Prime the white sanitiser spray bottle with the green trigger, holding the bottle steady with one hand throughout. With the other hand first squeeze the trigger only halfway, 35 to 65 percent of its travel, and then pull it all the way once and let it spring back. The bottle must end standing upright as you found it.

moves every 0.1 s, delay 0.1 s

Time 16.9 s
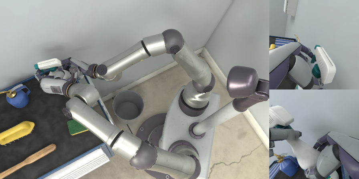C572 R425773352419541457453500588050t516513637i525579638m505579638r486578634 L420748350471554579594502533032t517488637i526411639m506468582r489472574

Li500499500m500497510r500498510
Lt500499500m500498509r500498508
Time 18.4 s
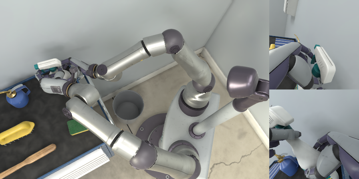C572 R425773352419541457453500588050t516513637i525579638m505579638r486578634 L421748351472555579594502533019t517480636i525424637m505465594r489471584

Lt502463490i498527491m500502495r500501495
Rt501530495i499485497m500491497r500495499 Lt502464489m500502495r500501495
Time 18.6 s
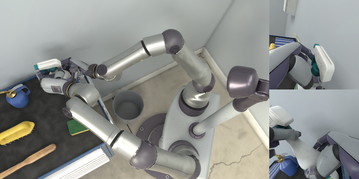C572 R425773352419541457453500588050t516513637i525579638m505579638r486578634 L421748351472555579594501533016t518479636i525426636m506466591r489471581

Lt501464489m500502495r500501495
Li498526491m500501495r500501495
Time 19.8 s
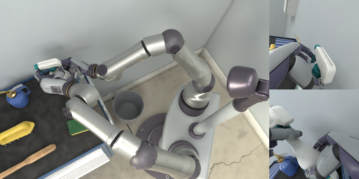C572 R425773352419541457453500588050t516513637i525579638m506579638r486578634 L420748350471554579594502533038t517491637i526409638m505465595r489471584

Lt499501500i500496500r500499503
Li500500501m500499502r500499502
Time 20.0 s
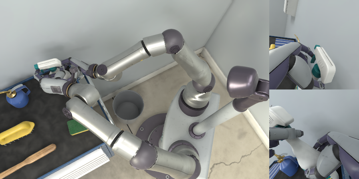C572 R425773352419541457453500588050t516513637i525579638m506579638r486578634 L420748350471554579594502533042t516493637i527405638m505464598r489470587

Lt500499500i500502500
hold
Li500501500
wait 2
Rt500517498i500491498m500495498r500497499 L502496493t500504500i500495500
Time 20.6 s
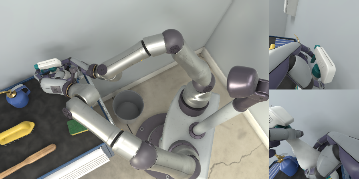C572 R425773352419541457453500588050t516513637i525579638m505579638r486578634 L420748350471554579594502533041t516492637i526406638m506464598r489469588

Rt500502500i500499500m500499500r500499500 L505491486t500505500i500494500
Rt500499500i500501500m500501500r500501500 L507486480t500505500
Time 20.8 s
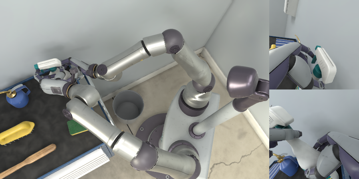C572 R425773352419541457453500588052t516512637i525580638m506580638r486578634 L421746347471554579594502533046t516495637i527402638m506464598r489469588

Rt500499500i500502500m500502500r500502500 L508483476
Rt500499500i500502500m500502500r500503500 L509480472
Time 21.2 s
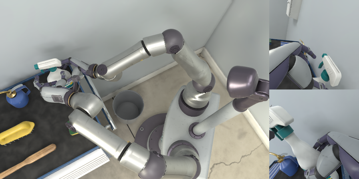C572 R425774352419541457453500588056t516509637i525582638m505582638r486581634 L426737336471554579594502533049t516498637i527401638m506464598r489469588

Rt500490500i501515500m500515500r499516500 L509477475
Rt500487500i502518500m500518500r498518500 L507479480
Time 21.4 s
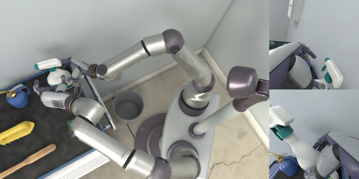C572 R425774352419541457453500588070t516505637i526591639m506591638r485590634 L428732330471554579594502533049t516498637i527400638m506464598r489469588

R501500501i501514500m500514500r499515499 L505483483
R507497504t500496499i501508499 L503490490
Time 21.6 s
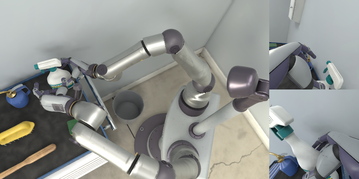C572 R425774352419541457453500588089t516496637i527601639m505602638r484601634 L429728326471554579594502533049t516498637i527400638m506464598r489469588

R515492507t500502499m500503499
R522488511t500503500
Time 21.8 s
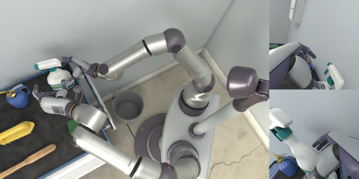C572 R428772354419541457453500588092t516497637i527604638m506605638r483604633 L429727326471554579594502533049t516498637i527400638m505464598r489469588

R527486513
R532482516
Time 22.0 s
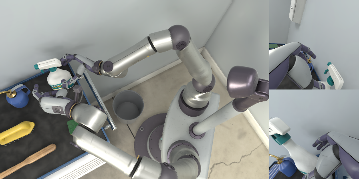C572 R434769357419540457453500588090t516498637i527604638m505605638r483605633 L429727326471554579594502533049t516498637i527400638m506464598r489469588

R535480517
R532479516
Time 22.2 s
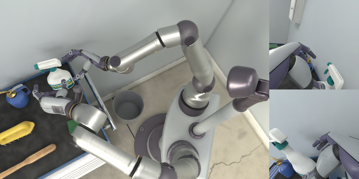C572 R442764361419540457453500588090t516499637i527604638m505605637r483605633 L429727326471554579594502533049t516498637i527400638m505464598r489469588

R528480514
R524482512
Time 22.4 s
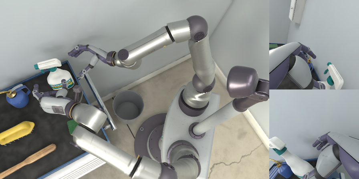C572 R448760364419540457453500588090t516499637i527604638m506605637r483605633 L429727326471554579594502533049t516498637i527400638m506464598r489469588

R520485510
R511491506
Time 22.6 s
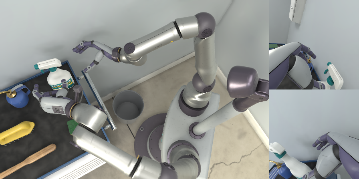C572 R452756366419540457453500588090t516499637i527604638m505605637r483605633 L429727326471554579594502533049t516498637i527400638m506464598r489469588

hold
hold
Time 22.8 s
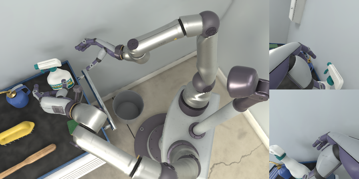C572 R453756367419541457453500588090t516499637i527604638m506605637r483605633 L429727326471554579594502533049t516498637i527400638m506464598r489469588

hold
hold
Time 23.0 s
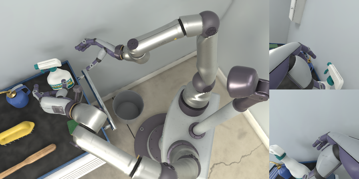C572 R453756367419541457453500588090t516499637i527604638m506605637r483605633 L429727326471554579594502533049t516498637i527400638m506464598r489469588

hold
R500500500
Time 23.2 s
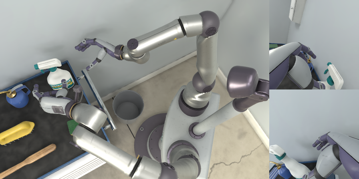C572 R453756367419541457453500588090t516499637i527604638m506605637r483605633 L429727326471554579594502533049t516498637i527400638m505464598r489469588

hold
hold
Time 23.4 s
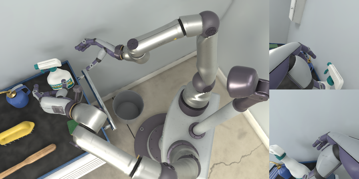C572 R453756367419541457453500588090t516499637i527604638m505605637r483605633 L429727326471554579594502533049t516498637i527400638m506464598r489469588

hold
hold
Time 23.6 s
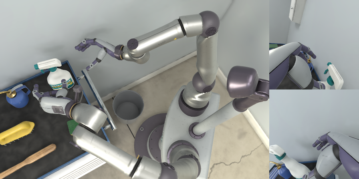C572 R453756367419541457453500588090t516499637i527604638m505605637r483605633 L429727326471554579594502533049t516498637i527400638m506464598r489469588

done
